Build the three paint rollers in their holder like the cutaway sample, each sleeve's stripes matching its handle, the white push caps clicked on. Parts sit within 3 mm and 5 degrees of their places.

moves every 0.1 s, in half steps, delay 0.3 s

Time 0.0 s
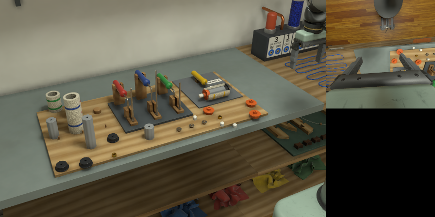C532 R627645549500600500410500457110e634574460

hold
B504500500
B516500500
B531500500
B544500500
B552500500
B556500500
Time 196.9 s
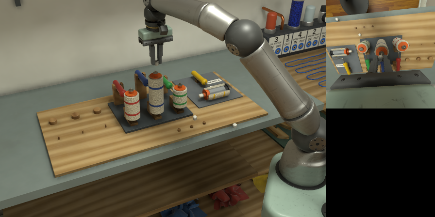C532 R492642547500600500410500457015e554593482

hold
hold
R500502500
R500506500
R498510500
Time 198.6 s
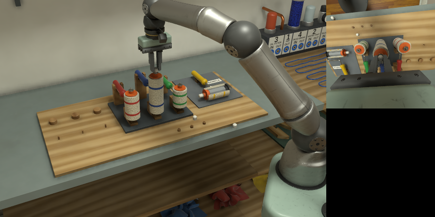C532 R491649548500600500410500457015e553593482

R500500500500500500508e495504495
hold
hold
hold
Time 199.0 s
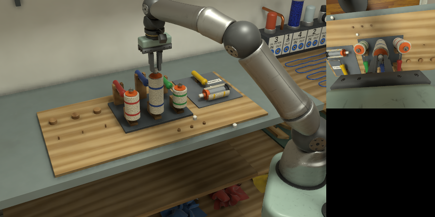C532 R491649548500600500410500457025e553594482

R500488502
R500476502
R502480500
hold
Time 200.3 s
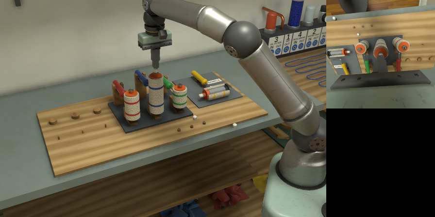C532 R491646548500600500410500457000e553594482

R500516500
R500522500
R500528500500500498500
R498528500
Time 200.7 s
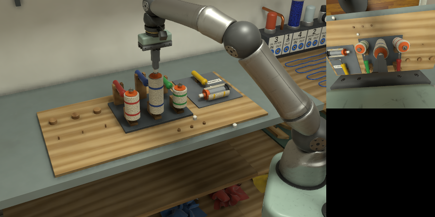C532 R491647548499600500410500457000e553594482

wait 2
R498512500
R500496500
R510478499
R526464499
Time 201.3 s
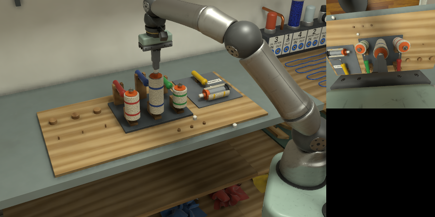C532 R492647548499600501410500457000e553593481

R554480495
R580506491500500500532
R593524489e573454470
R597536489e575458476
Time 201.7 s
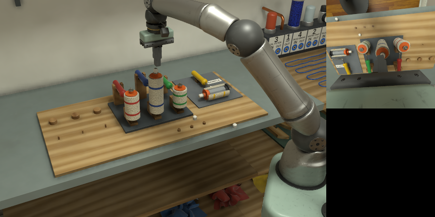C532 R494643547500600500410500457000e556592481

R595546489
R593550489
R589554490
R589556490
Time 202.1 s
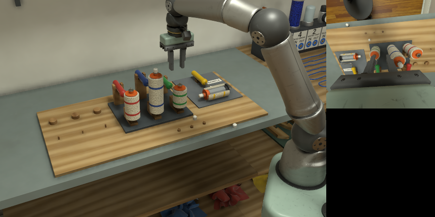C532 R513647545500600500410500457032e571582475

R589558490
R586560491
R582564491
R582568491
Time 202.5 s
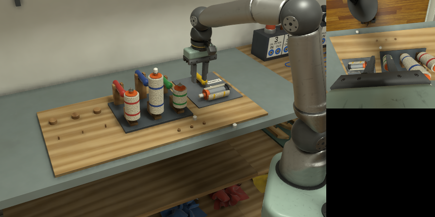C532 R533659542500600500410500457032e590575476

R578572492
R572576492
R561580492
R550580493
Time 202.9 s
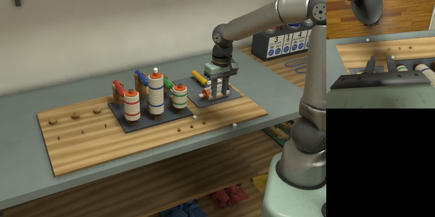C532 R552674540500600500410500457032e609573484

R532564496e398506461
R514542500e414510473
R504520501
hold
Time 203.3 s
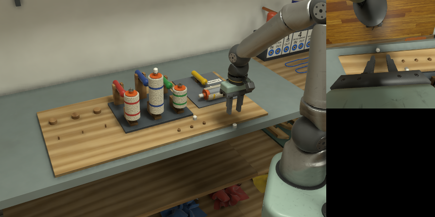C532 R566691538500600500410500457032e606573483

hold
hold
hold
R500512500
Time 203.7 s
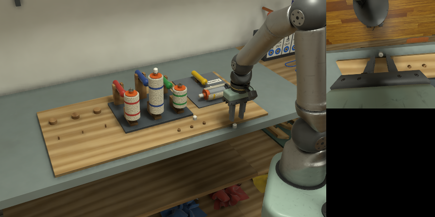C532 R567697538500600500410500457032e594574479

R500524500
R498532500
R500536502498500500500
R500530502
R500518500
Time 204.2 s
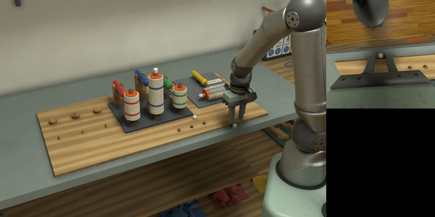C532 R567699538500600500410500457032e590575479

R500508498
hold
R500500500
R500500500500500500475
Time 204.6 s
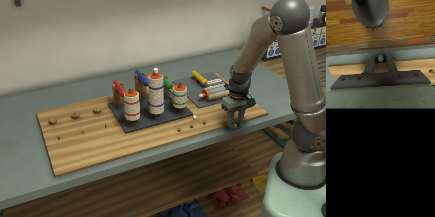C532 R567705538500600499410500457032e582578482

R500500500
hold
hold
R500498500
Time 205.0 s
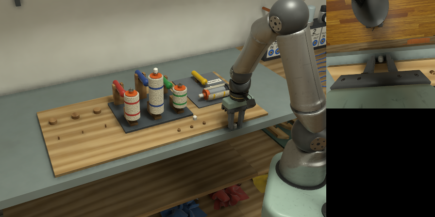C532 R567706538500600499410500457021e582578482

R500488500
R498476498
R488462498
R471452496
R451440498
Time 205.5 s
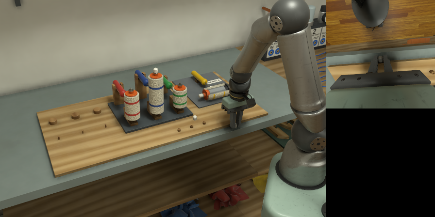C532 R567705538500600499410500457015e583577481

R436434503e518496483
R427434510e494502483
R423434514e476506485
R424436520e460510485
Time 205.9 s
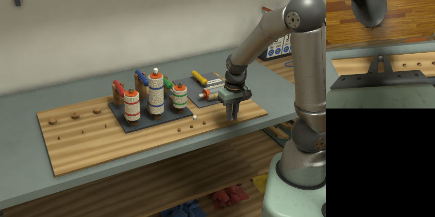C532 R561694537500600499410500457015e592575478

R424438522e450512489
R423440527e444516491
R423442528
R422446533
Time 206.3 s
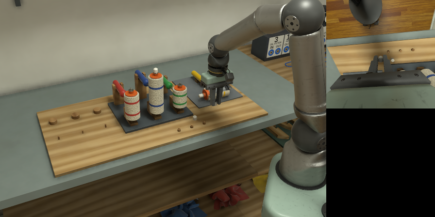C532 R545679541500600499410500457015e587576475

R422450537
R429462540
R439474540
R460492536
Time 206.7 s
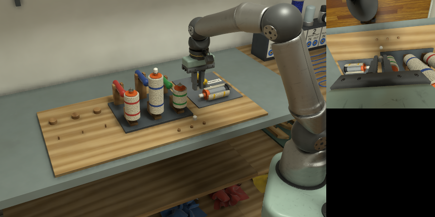C532 R528666547500600499410500457015e574581475

R481506525
R494508513
R499504504502500500500
hold
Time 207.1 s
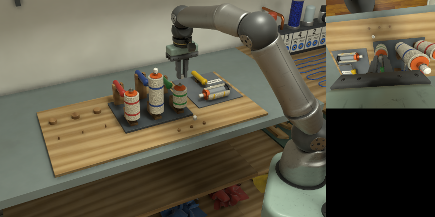C532 R515661556501600499410500457015e562587481

hold
R500502500
R500506500
R500510500
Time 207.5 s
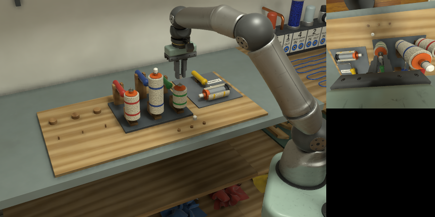C532 R514662557500600500410500457015e561588481

R500512500
R500512500
R500510500
R500510500
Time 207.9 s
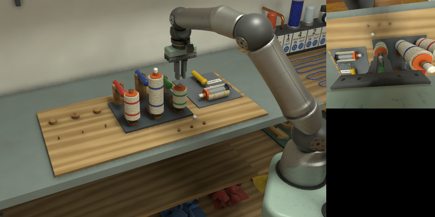C532 R514663557501600500410500457015e560588481

R500512500
R500512500
R500510500e492506497
R500510500
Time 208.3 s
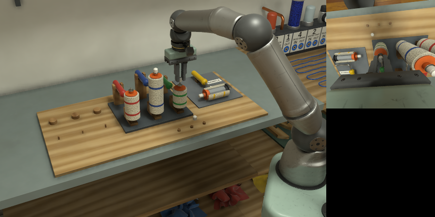C532 R514665557500600500410500457015e560589482

R500510500
hold
hold
hold
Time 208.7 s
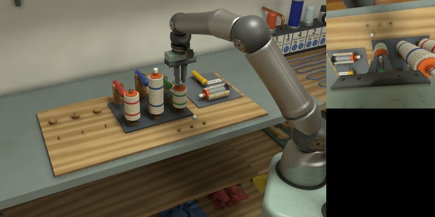C532 R514668557501600500410500457015e558590481

R500500500500500500510
R500500500500500500508
hold
hold
